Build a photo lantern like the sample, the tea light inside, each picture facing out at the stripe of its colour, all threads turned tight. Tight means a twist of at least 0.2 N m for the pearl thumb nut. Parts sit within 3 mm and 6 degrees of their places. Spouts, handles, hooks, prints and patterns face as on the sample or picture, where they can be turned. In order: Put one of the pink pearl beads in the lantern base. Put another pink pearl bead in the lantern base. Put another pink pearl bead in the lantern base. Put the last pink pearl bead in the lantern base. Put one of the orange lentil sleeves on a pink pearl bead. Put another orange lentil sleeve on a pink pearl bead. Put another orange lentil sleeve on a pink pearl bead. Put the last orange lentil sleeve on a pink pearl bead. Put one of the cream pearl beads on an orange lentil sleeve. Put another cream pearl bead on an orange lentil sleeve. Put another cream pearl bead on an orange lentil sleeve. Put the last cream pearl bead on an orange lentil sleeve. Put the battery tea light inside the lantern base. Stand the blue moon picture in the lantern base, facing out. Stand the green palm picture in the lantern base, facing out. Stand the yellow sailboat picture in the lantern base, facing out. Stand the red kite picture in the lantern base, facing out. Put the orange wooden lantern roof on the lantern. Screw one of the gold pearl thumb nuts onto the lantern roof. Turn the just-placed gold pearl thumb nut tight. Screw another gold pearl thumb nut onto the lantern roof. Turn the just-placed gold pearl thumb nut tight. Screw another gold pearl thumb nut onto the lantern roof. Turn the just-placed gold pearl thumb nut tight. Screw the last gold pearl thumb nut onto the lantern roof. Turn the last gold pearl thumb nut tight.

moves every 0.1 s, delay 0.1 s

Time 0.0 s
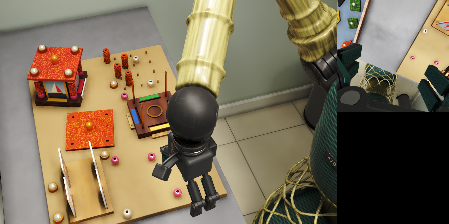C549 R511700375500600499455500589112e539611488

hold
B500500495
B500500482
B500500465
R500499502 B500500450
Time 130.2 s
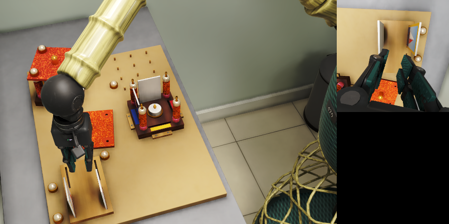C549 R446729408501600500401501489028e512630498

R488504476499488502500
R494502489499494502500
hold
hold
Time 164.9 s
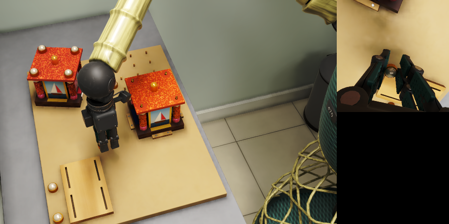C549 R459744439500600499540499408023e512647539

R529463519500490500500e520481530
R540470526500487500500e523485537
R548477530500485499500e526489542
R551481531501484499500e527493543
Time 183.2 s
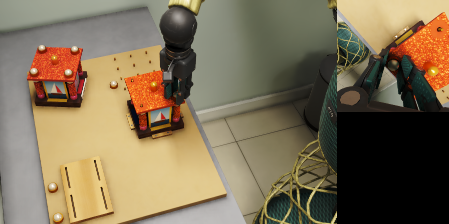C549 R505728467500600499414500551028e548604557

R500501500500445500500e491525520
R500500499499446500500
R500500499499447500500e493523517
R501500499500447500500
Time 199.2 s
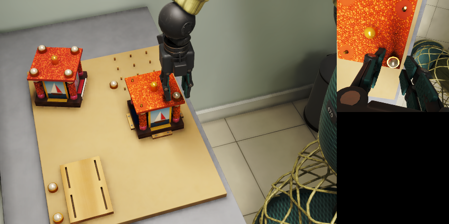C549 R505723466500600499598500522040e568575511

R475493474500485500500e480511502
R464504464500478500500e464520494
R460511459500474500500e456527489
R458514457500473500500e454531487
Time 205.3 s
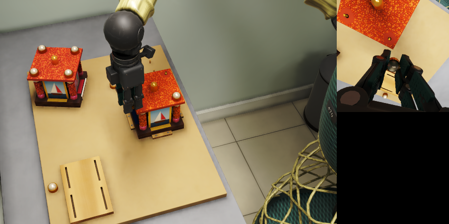C549 R476718451500600499556499417021e524640560

R511493514501478499500
R504498505501489499500
R501499500
hold
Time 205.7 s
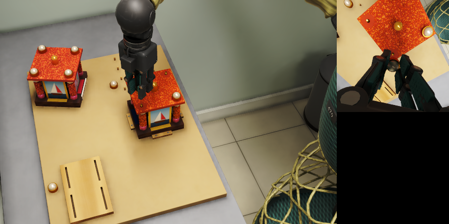C549 R481714458500600499583500444021e528642568

hold
R500515501
R500528501
R500530501e494514500
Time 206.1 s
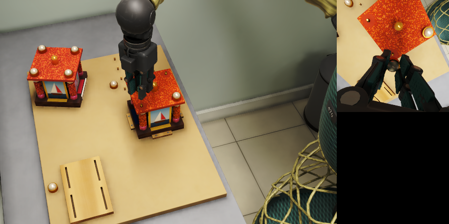C549 R482716459500600499583500445021e528643568

R500522500
R500516500
R500510500
R500505499
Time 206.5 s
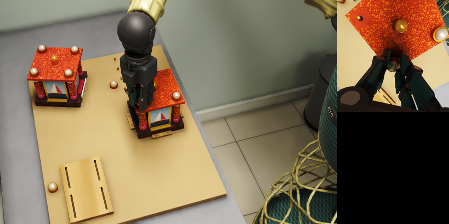C549 R481727459500600499583500445021e526647568

hold
R501501500
hold
R501501500500502500505
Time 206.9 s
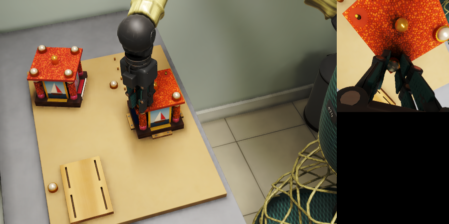C549 R481728459500600499583500445021e526648568

R501501500500512499500
R501501500500523499500e500497498
R501501500501536500500
R501501500501546500500e501493497
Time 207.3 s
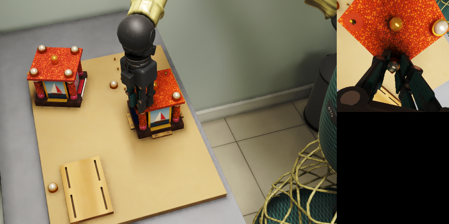C549 R481728459500600499572499431021e526647568

R501501500500552499500
R501501500500553499500
R501501500501554499500e502487494
R501501500501554500500
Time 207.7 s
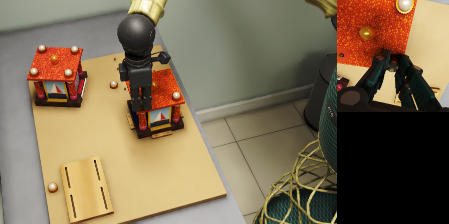C549 R481728459500600499508499400021e527642566

R501501500501554500500e502487493
R501501500500554499500
R501501500500554499500e503486493
R501500500501555499500
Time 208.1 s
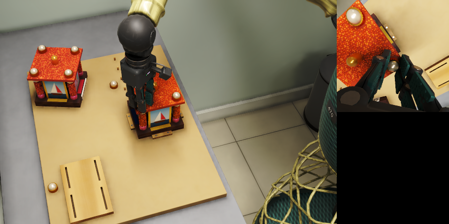C549 R481728459500600499435499424021e529636564

R501500500501554499500e503484491
R501500500501554500500
R501500500501554500500e504484490
R501500500501554499500
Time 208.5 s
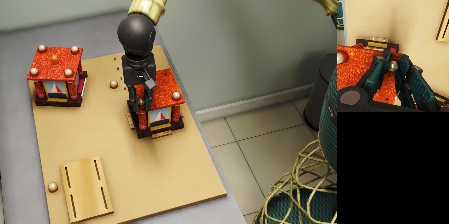C549 R481728459500600499400500495021e530629561

R501500500500554499500e505482488
R501500500501553499500
R501500500501553499500e506479485
R501500500501554500500e506480485
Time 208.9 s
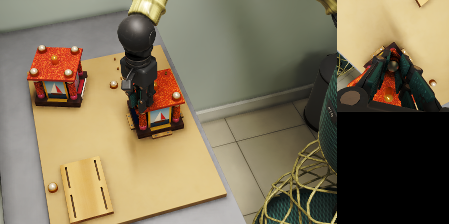C549 R481728459500600499427501568021e533621556

R501500500501555500500
R501500500500556499500e508476479
R501500500501556499500e509476478
R501500500501557500500
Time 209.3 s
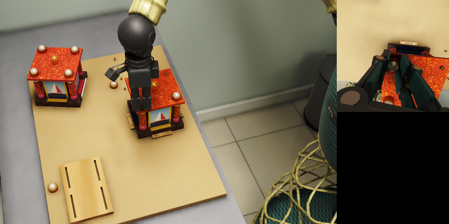C549 R481728459500600499499501600021e536612548

R501500500501557500500e511473471
R501500500501558499500
R501500501501559499500e512473465
R501500501501559500500
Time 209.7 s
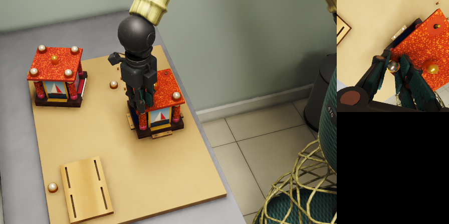C549 R481729459500600499575501566021e540601537

R501500501501559500500e514475458
R501500501501559499500
R501500501501559499500e514479453
R501500501502556499500e514482453
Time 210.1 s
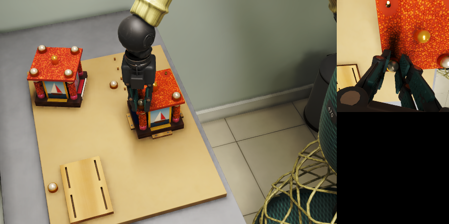C549 R481729458500600498599500484021e546590520

R501500501502546500500
R501500501501537500500e515487449
R501500501501534499500e519487434
R501500501501525500500e517492439
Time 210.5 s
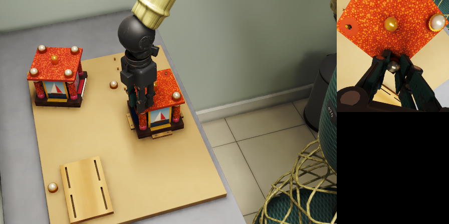C549 R481729458500600498564499423021e553583501

R501500501502512500500
hold
R500500501
hold
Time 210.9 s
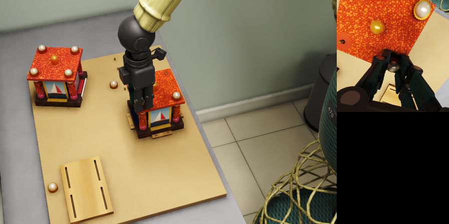C549 R481729458500600499545499410021e557581485

hold
R500499500500500500500
R500499500
hold
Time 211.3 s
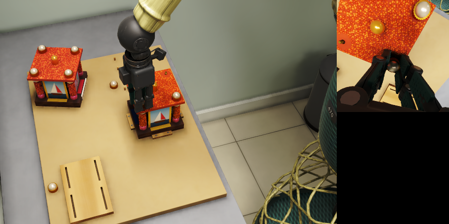C549 R481729458500600499544499410021e557581485

hold
R500500500500500500500
hold
hold
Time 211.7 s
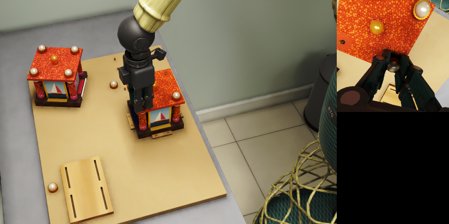C549 R481729458500600499544499410021e557581485

hold
hold
R500500500500487500510e501500498
R500500501500474500508e501500496
R501500500500464500500
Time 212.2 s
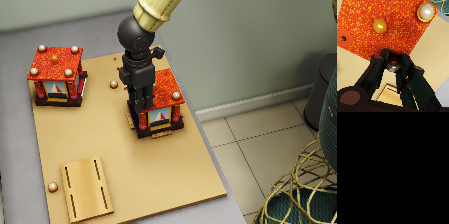C549 R481729458500600499555499416030e557581484

R501499500500458500500
R500500501500453500500
R500500501500447500500
R500500499499443500500e486510547
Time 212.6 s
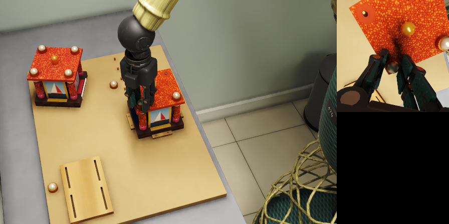C549 R482729459500600500594500467029e555582493

R500500499499442500500e485513551
R500500500499442500500
R500500499500441500500e485519547
R500500499500441501500
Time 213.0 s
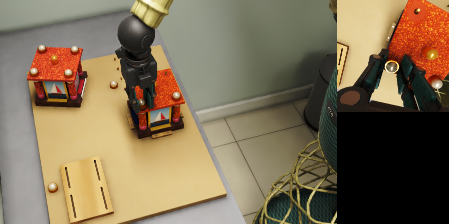C549 R481729459500600499586500551029e549587513

R500500500499442500500e485524545
R501500500499442500500e485526543
R500500500500442500500
R500500499500442500500e486528534
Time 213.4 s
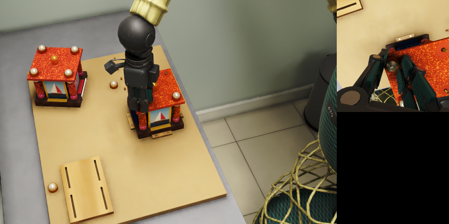C549 R481729459500600499515501599029e542597532

R501500498500442500500
R500501500499442500500e488528530
R500500500499443500500e489528527
R500500499500444500500
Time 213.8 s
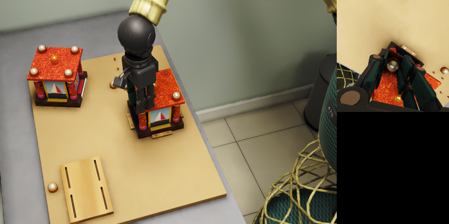C549 R481729459500600499434501576029e537609545

R501500499500444500500e492525520
R501500499500444500500
R500500500499446500500e493523517
R500500500499447500500
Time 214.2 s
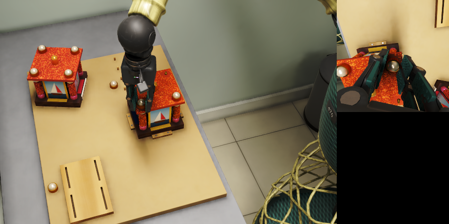C549 R481729459500600500400500502029e533619554

R500500500500447500500e494521513
R501500499500446501500
R500500499499447501500e495519511
R500500499499447500500
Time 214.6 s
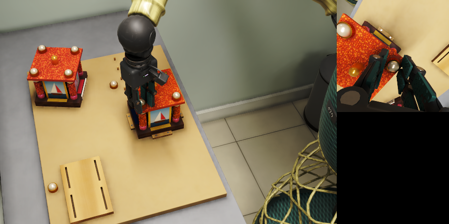C549 R481729459500600499429499430029e531628560

R500500500500447500500e495517508
R500500500500447500500
R501500500500446500500e496516507
R500500499500446500500
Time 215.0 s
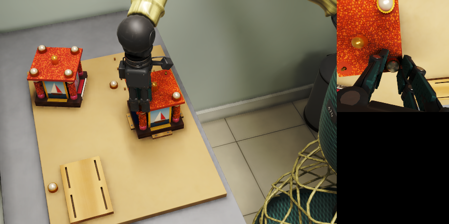C549 R481729459500600499501499400029e529635563

R500501500500447500500e497515506
R500500499499447501500
R501500500499451500500e498514507
R500499500500469500500
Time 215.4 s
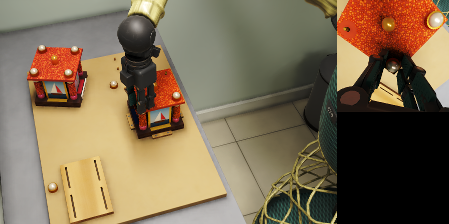C549 R481729459500600499572499430029e527641566

R500500499
hold
R501499500500500500500
hold
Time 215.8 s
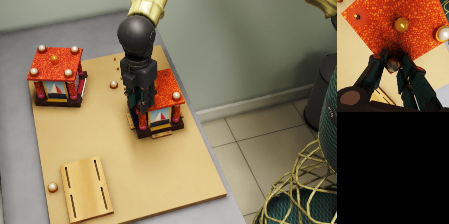C549 R481729459500600499583500444029e527643567

R500500500
R500500499500502500489
R500500499500512500500
R500500500500524500500e501496498
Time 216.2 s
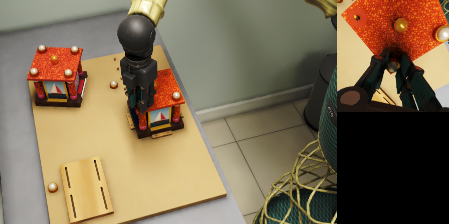C549 R481729459500600499581499442022e527643567

R500500500500537500500
R500500500500547500500e502489495
R500500500501552500493
R500500500501553499504e503486494
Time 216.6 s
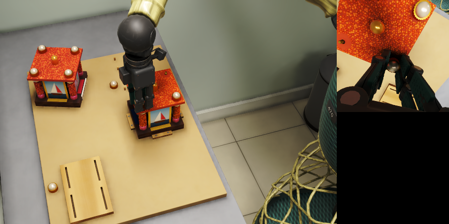C549 R481729459500600499535499406022e528640565

R500500500500554499500
R500500500501554500500e503485493
R500500500501553500500
R500500500501553500500e504484491
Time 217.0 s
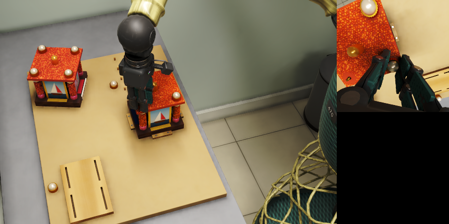C549 R481729459500600499457499410022e529633563

R500500500501553500500
R500500500501553499500e505482489
R500500500500553499500
R500500500500554500500e505480487
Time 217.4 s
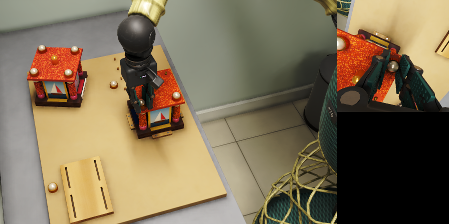C549 R481729459500600499405500467022e531626558

R501500500501554500500
R501500500501554499500e506479484
R501500500501555499500
R501500500501556500500e508477479
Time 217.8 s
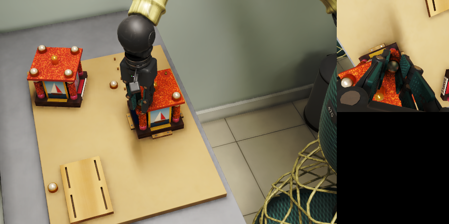C549 R481729459500600499411501546022e534617553

R501500500501556500500
R501500500501556500500e510475474
R501500500501558499500
R501500500501558499500e511473467
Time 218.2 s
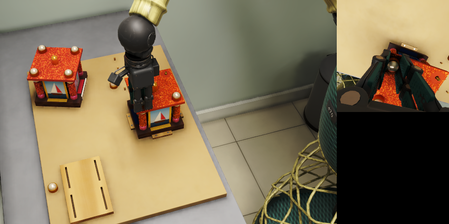C549 R481729459500600499475501597022e538606543

R501500500501559500500
R501500500501559500500e513473460
R501500500501559499500
R500500500501558499500e514478456
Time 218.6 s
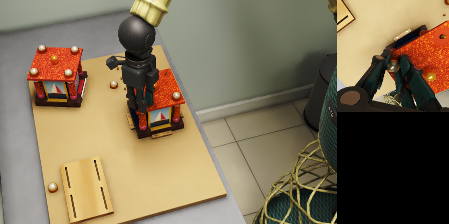C549 R481729458500600499559501581022e543595528

R500500500501558499500
R500500500501558500500e515482452
R500500500502559500500
R501500500502559500500e515487450
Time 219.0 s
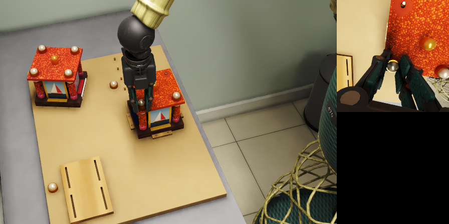C549 R481729458500600498600500506021e549586510

R501500500501559500500
R501499500501559500500
R500499500501558500500e514495449
R500500500501543500500
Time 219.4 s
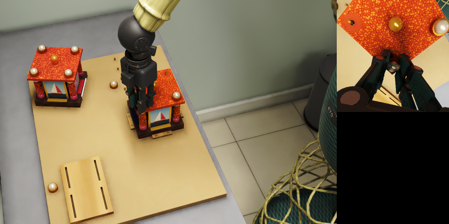C549 R481729458500600499568499427021e556582488

R500499500501519500500
hold
hold
R500499500500488500510e501500498
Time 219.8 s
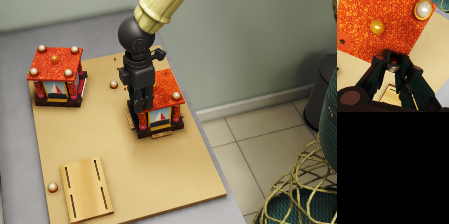C549 R481729458500600499545499411021e558581479

R500499500500476500507e501500496
R500499500500465500500e499500506
R501500500500458500500
R501501501500453500500
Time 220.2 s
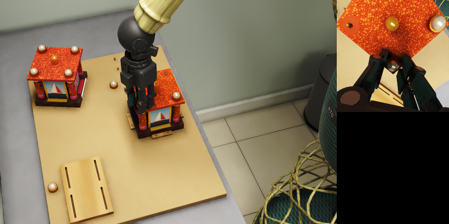C549 R481729458500600499576500435028e558581479

R500501501500448500500e487504544
R500500500500443500500
R500500499499441500500
R500500499499442500500e485512550
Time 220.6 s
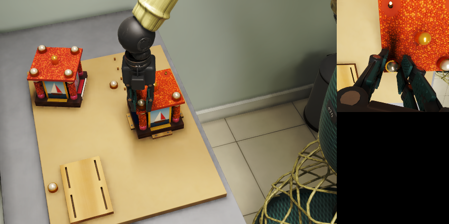C549 R481729459500600500599500510028e553583496

R501500500500442500500
R500500500500441500500e485518548
R500500499499442500500
R500500500499442500500e485524545
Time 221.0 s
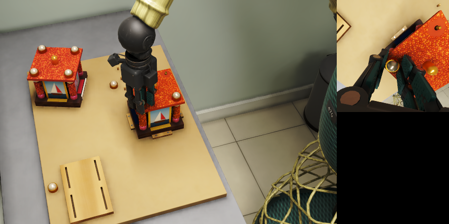C549 R482729458500600500556500583028e547589517

R500500500500442500500e485525542
R500500499500442500500
R501500499500441500500e487528536
R501500500500442500500
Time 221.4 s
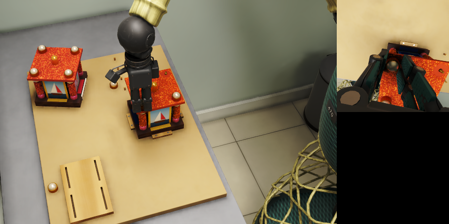C549 R481729459500600500472500596028e540600535

R500500500499443500500e489527529
R500500499499444500500e489527527
R500501499500445500500
R501500500500445500500e492524520
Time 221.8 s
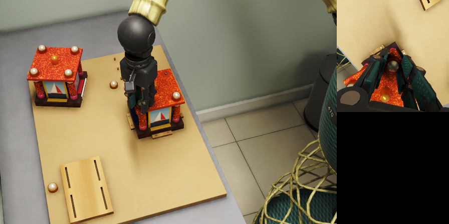C549 R481729459500600499409500542028e536611548

R501500499499445500500
R500500500499446500500e493523517
R500500500500447501500
R500500499500447501500e494521513
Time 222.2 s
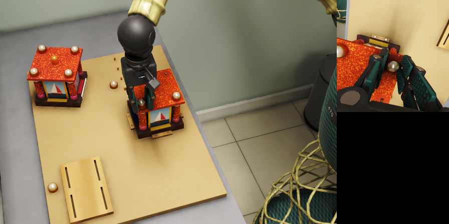C549 R481729459500600499407500463028e532621556

R501500499500446500500
R500500500500447500500e495519511
R500500500500447500500
R500500500500447500500e495519509
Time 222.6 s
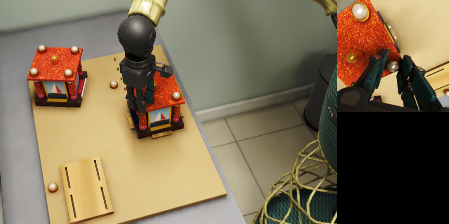C549 R481729459500600500462500408028e530629560

R500500499499447500500
R500500499499447500500
R500499500500447500500e497514506
R501500500500447500500
